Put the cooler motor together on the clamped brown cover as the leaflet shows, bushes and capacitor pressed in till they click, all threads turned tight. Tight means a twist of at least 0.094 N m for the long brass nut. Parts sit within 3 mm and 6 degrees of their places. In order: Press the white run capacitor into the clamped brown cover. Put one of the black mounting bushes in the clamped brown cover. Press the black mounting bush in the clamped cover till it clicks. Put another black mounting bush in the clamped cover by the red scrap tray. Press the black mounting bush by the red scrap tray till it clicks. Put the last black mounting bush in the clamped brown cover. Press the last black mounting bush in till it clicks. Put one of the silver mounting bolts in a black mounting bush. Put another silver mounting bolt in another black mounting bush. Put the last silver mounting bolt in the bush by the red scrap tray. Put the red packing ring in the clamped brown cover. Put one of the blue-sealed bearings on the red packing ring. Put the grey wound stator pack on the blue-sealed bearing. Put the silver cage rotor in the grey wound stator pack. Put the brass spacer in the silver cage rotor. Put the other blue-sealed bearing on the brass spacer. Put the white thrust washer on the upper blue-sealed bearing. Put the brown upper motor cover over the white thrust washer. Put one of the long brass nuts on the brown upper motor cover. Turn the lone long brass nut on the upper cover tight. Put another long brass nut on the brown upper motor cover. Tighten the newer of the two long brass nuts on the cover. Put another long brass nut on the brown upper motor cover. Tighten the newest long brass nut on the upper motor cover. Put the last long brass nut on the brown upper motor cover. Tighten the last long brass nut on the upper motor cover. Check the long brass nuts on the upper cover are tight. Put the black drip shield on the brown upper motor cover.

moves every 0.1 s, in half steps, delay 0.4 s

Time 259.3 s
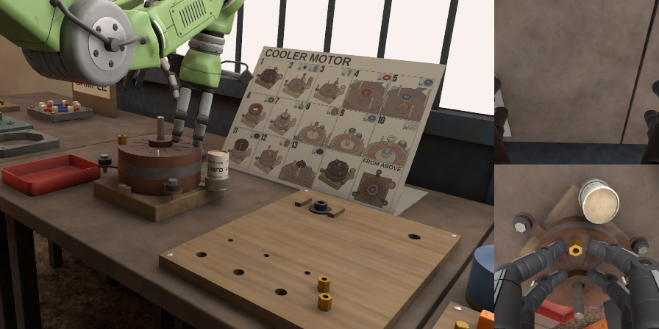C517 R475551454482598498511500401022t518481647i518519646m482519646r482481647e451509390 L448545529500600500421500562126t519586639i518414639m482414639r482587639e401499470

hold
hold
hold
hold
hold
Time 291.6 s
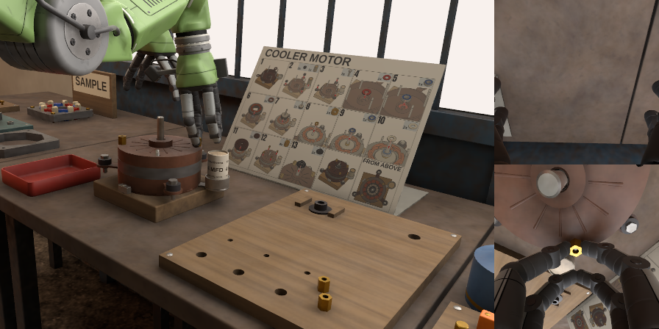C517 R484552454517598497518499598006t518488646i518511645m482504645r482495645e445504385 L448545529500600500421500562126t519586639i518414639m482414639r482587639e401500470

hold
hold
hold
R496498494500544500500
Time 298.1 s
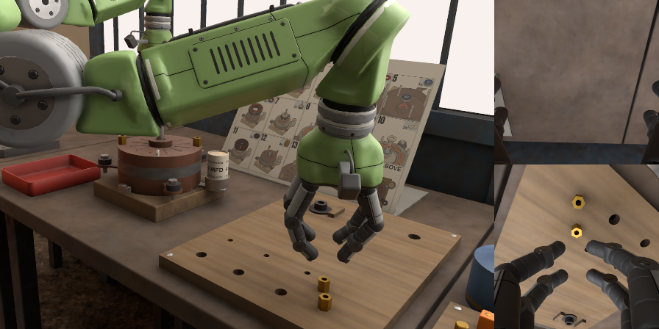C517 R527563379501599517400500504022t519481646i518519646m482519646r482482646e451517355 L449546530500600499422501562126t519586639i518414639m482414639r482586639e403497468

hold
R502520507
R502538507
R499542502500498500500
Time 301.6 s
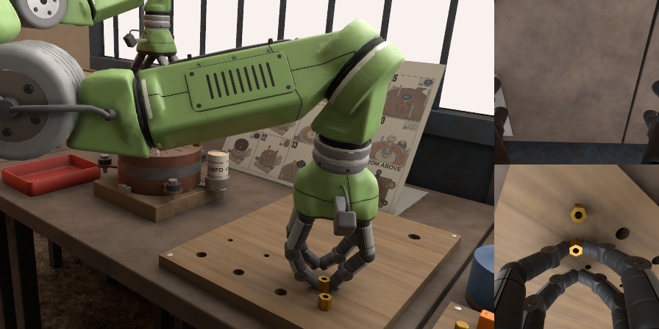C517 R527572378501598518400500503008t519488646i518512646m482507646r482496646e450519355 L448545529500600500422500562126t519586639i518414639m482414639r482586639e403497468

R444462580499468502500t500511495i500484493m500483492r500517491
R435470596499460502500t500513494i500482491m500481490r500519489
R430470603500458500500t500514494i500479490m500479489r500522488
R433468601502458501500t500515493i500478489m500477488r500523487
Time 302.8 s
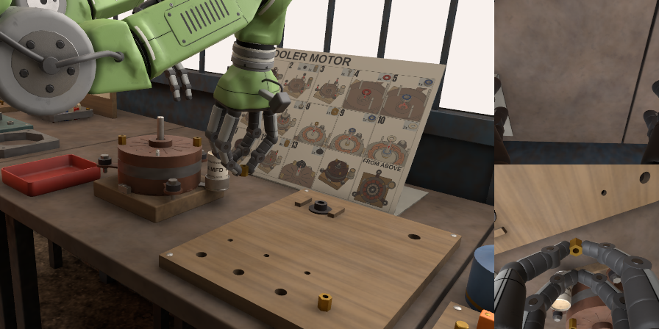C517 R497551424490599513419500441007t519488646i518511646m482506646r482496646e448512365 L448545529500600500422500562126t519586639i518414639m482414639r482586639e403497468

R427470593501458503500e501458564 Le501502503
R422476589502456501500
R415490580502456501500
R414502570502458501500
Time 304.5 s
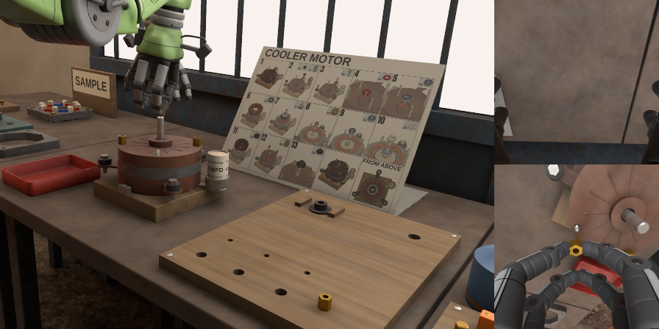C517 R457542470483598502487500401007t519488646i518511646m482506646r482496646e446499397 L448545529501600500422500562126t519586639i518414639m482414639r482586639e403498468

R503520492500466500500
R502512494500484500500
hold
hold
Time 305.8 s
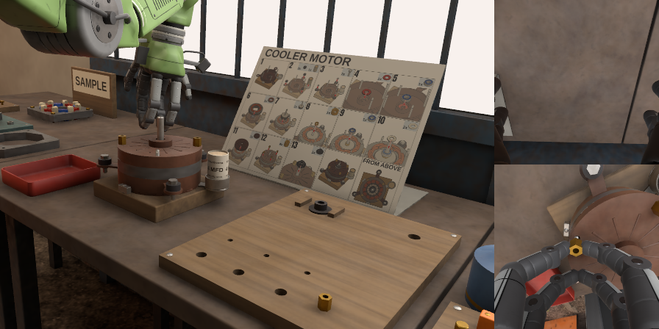C517 R458549467485599492548500412007t519488646i518511646m482506646r482496646e446502399 L448545529501600500422500562126t519586639i518414639m482414639r482586639e403498468

hold
R497500503497548501500i500479490m500478488r500522487 L499498497
R497498509497596501500t500514494i500480490m500479489r500521488e502508488
R498498512500616500500
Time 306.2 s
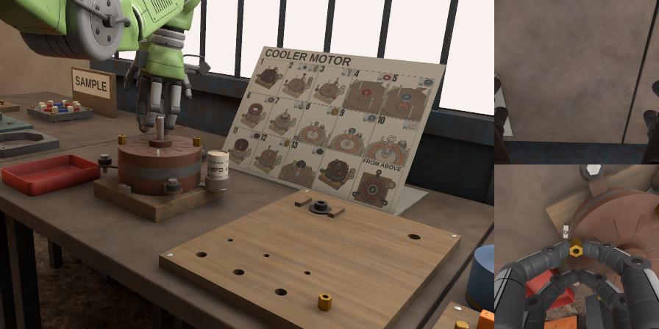C517 R458551467485599492548501412007t519488646i518511646m482506646r482496646e446503399 L448545529501600500422500562126t519586639i518414639m482414639r482586639e403498468

R500500511500618500500t500513494i500481491m500480490r500520489
R503500510500618500500
R507500509500616500500i500482491m500481490r500519489
R508500507500616500500t500513494i500482492r500519490
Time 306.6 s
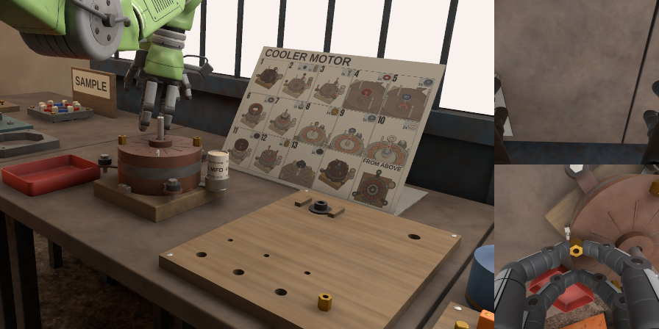C517 R457551469482598499505500400007t518488646i518511646m482507646r482496646e446504396 L448545529501600500422501562126t519586639i518414639m482414639r482586639e403498468

R511500504500616500500
R513500500500616500500i500483492
R513500498500618500500
R512500496498618499500
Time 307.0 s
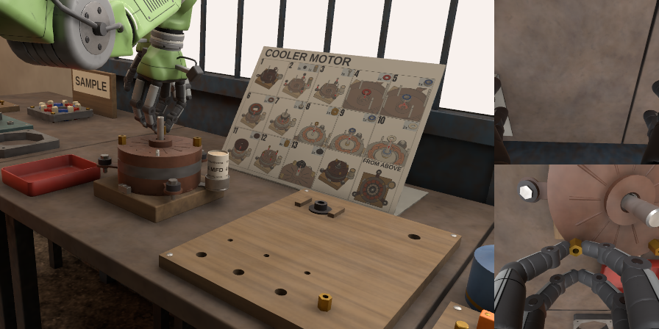C517 R459551472488598512426499432007t518488646i518511646m482507646r482496646e444505391 L448545529501600500422501562126t519586639i518414639m482414639r482586639e403498468

R512500491498616499500
R510500489501616498500
R509500486501616498500
R506500483500616500500e498484518
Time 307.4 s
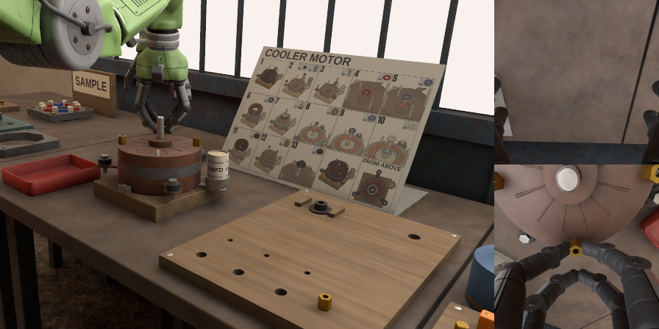C517 R462551473500598517400499502007t518488646i518511646m482507646r482496646e442505389 L448545529501600500422501562126t519586639i518414639m482414639r482586639e403498468

R504500482498618499500
R500500483498616499500
R498500482500616500500
R493500483500616500500
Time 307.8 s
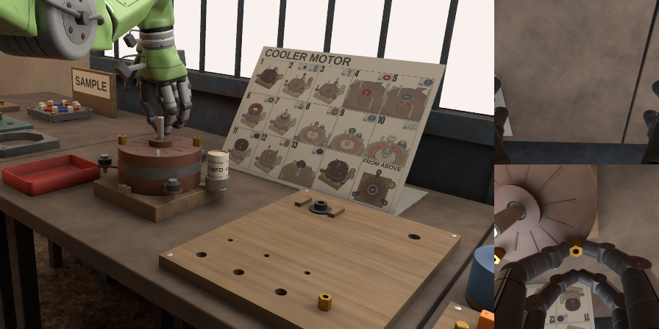C517 R465551472513598511437500578007t518488646i518512646m482507646r482496646e440502390 L448545529501600500422500562126t519586639i518414639m482414639r482586639e403498468

R491498484500616500500
R488500485500618500500
R488500487500618500500e514468522
R484498490499618502500t501511495i499482492m500482491e514474520 Le501500503
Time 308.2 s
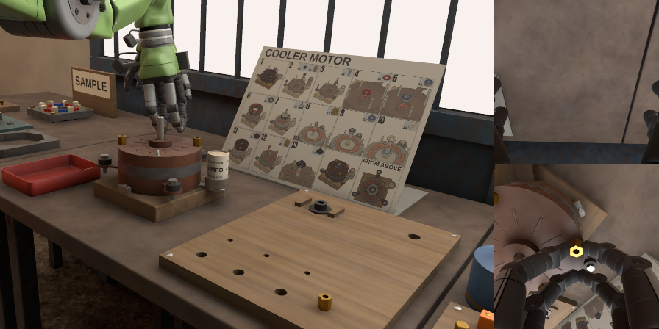C517 R466551468516599495530500596007t518488646i518512646m482507646r482496646e441494396 L448545529501600500422500562126t519586639i518414639m482414639r482586639e403498468

R483500494500618500500e514484514
R484500497500616500500e512494508
R485498499500608500500e512492502 Le501502503
R490498499500568500500
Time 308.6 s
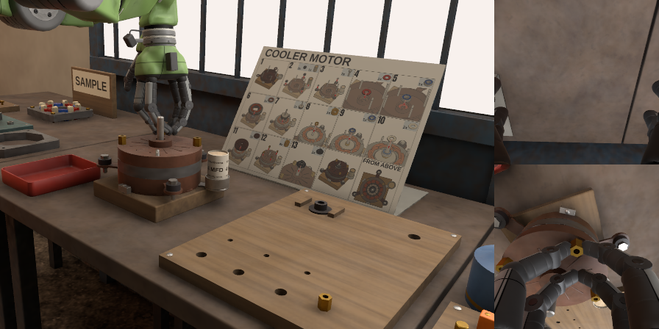C517 R464551465509598485587500549007t518489646i518512646m482507646r482496646e442488399 L448545529501600500422500562126t519586639i518414639m482414639r482586639e403498468

R496500499500526500500
hold
hold
R499498497t500508497i499486494m500486493r500514493
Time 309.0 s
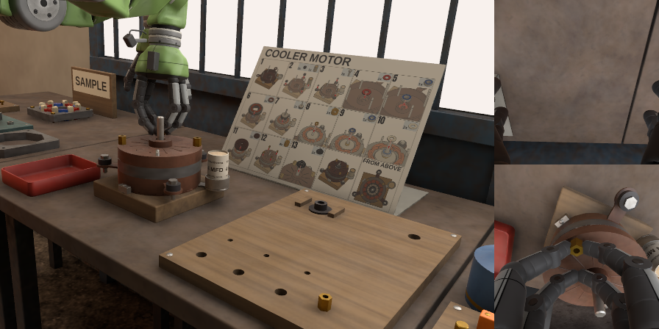C517 R460551465494598483594500466007t519489646i518512646m482507646r482496646e445485400 L448545529501600500422500562126t519586639i518414639m482414639r482586639e403498468

R499496497t500503499i500495498m500495498r500505498
R499494497t500499500i500501500m500501500r500499500
R499492497t500499500i500501500m500501500r500499500
R499486497t500498500i500501500m500501500r500499500
R501482496500492500500t500498500i500502500m500502500r500498500e501500503
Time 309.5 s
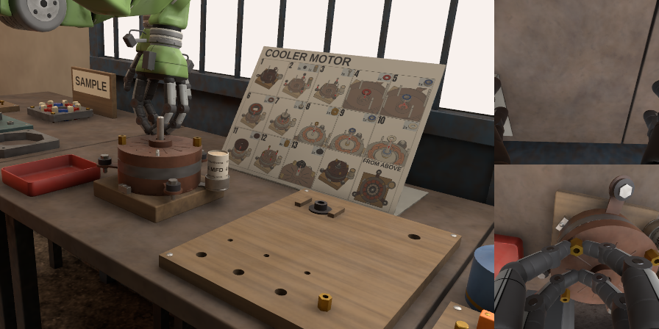C517 R460551465492598484590500456008t519488646i518512646m482507646r482496646e445484400 L448545529501600500422500562126t519586639i518414639m482414639r482586639e403498468

R506488496500452500500t500494500i500505500m500507500r500493500e499514504 Le500494500
R510494495500408500500t500495500i500505500m500509500r500488500
R514498496500386500500t500498500i500503500m500508500
R513500498500384500500r500493500
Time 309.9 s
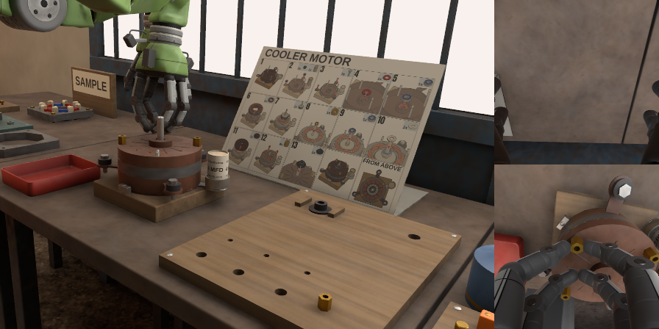C517 R460549465492598484590500456013t519486646i518515646m482509646r482494647e445484400 L448545529501600500422500562126t519586639i518414639m482414639r482586639e403499468

R512500502500384500500t499500500
R511500504500382500500e491544488 Le501498503
R510498508500382500500
R507498509500382500500
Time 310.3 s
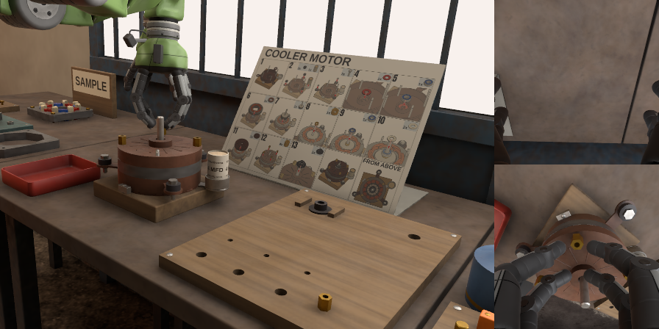C517 R462548465503598483598500521022t519482646i518519646m482518646r482483647e443489400 L448545529501600500422500562126t519586639i518414639m482414639r482586639e403498468

R504498512502382501500
R500502511500384500500
R498500512500382500500
R496498511500384500500
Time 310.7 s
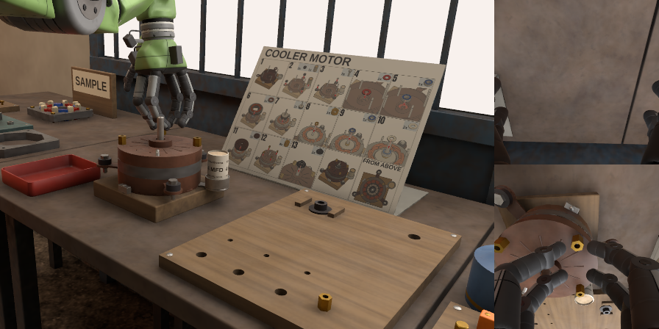C517 R465548467514598490556500583022t518481646i518519646m482519646r482481647e441496397 L448546529500600500422500562126t519586639i518414639m482414639r482586639e403498468

R493498508500382500500
R489498507500382500500
R485500505500382500500
R486500504502382501500
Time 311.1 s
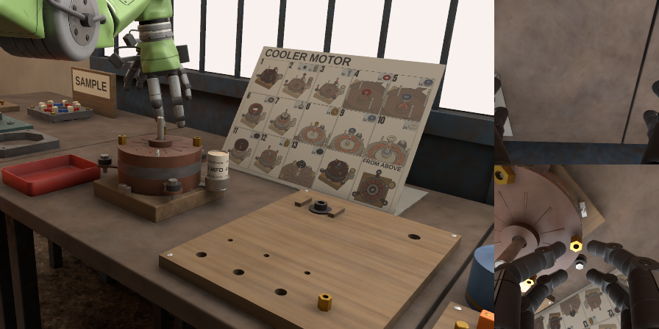C517 R465548471516599506462500592022t518481646i518519646m482519646r482481647e441505392 L448545529501600500422500562126t519586639i518414639m482414639r482586639e403497468

R485498499501384503500
R484498497500382500500
R486498493500382500500
R486498491500382500500
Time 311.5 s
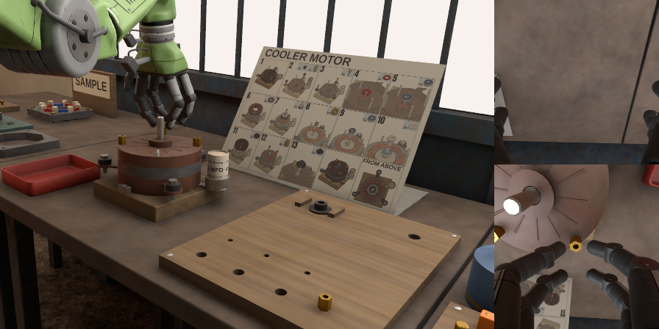C517 R463548473505599516405500530022t518481646i518519646m482519646r482481647e442508390 L448545529501600500422500562126t519586639i518414639m482414639r482586639e403497468

R489498488502384501500
R492500487502384501500
R495510483500384500500
R497518484500392500500
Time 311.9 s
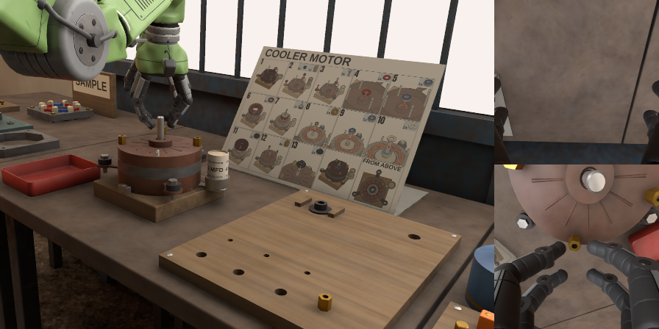C517 R459548472490599514416500445022t518481646i518519646m482519646r482481647e444508393 L448545529501600500422500562126t519586639i518414639m482414639r482586639e403497468

R498514489500432500500
R498504495500476500500
R499498497500496500500
hold
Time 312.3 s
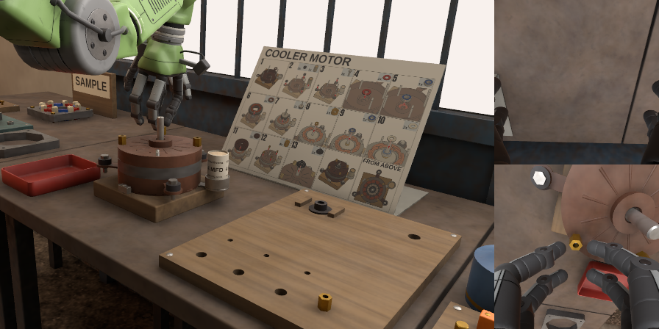C517 R457549470483598504477500403022t518481646i518519646m482519646r482481647e446507396 L448545529501600500422500562126t519586639i518414639m482414639r482586639e403497468

Rt500502500i500498500m500498500r500503500
Rt500504500i500496500m500495500r500505500
R499500497i500496500r500505500
Rt500504500i500496500m500495500r500505500
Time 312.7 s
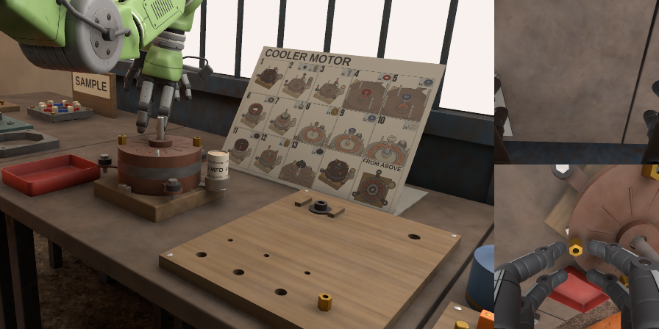C517 R457551469482598498508499400022t518481646i518519646m482519646r482481647e446506397 L448545529501600500422500562126t519586639i518414639m482414639r482586639e403497468

Rt500504500i500496500m500495500r500505500
Rt500504500i500496500m500495500r500505500
Rt501499500i500495500m500495500r500505500
Ri500501500m500495500r500505500
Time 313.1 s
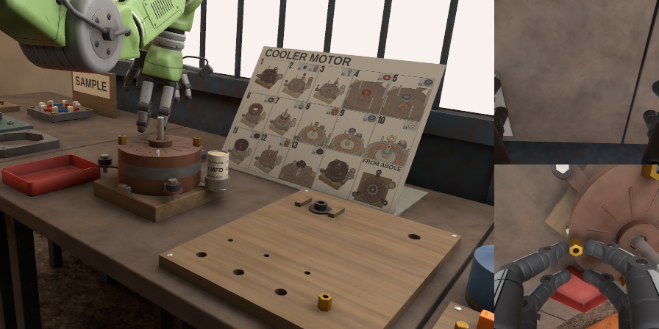C517 R457551469482598498507500400014t518485646i518516646m482515646r482486647e446506398 L448545529501600500422500562126t519586639i518414639m482414639r482586639e403497468

Ri500501500m500495500r500505500
Rt500503499i500495498m500497498r500503498
R501498498500508500500t500509497i500487495m500490495r500510495
R501496503502548501500t500513495i500480492m500484491r500517491
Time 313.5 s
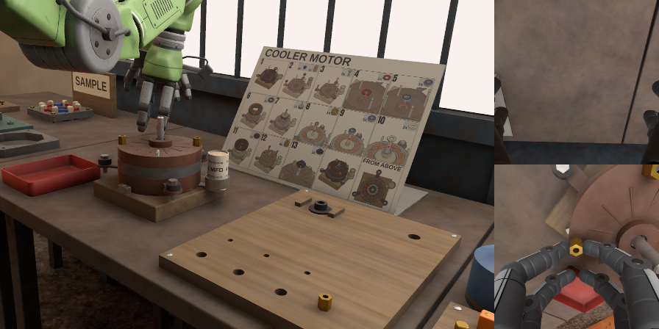C517 R457551469482598498507500400011t519486647i518513647m482508647r482492647e446506397 L448545529501600500422500562126t519586639i518414639m482414639r482586639e403497468

R503494510503592499500t500514494i500479490m500482490r500518490
R505494510501612498500m500483491
R507494509500616500500
R510496508500616500500r500517491
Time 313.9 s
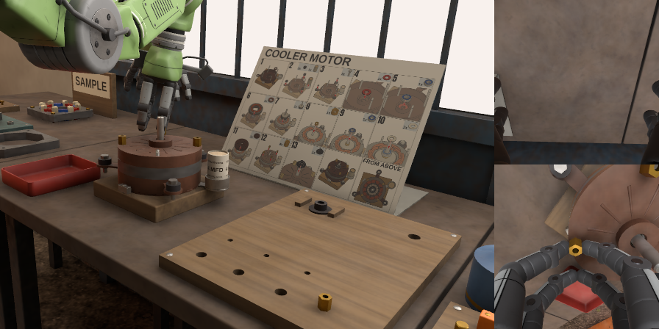C517 R457551469482598500500500400008t519487646i518512646m482506646r482494646e446506397 L448545529501600500422500562126t519586639i518414639m482414639r482586639e403497468

R513496505500618500500i500481491
R515496501500618500500
R515496499500618500500
R515496495501618498500
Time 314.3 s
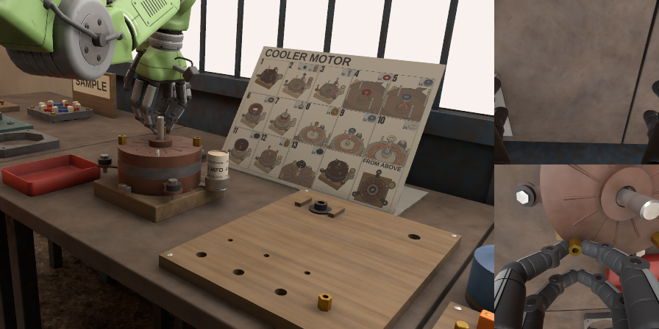C517 R458551472488598513427500432007t519487646i518511646m482506645r482495645e445508393 L448545529501600500422501562126t519586639i518414639m482414639r482586639e403497468

R513496492501618498500e490494503
R511496487498616499500e494492511
R509496486497616501500
R508496484500616500500
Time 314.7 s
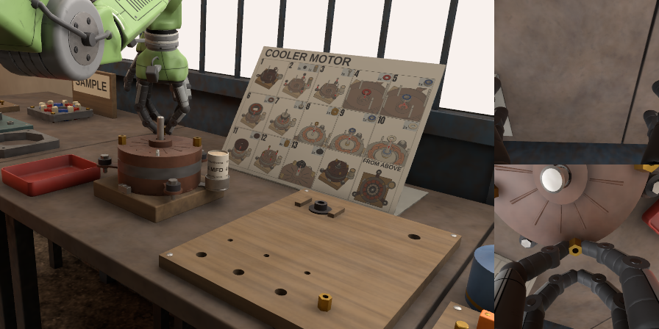C517 R462551473501598518401499513007t519487646i518511646m482506645r482495645e442508390 L448545529501600500422501562126t519586639i518414639m482414639r482586639e403497468

R504496482500618500500
R500496481499618502500
R496496482499618502500
R493496483500616500500
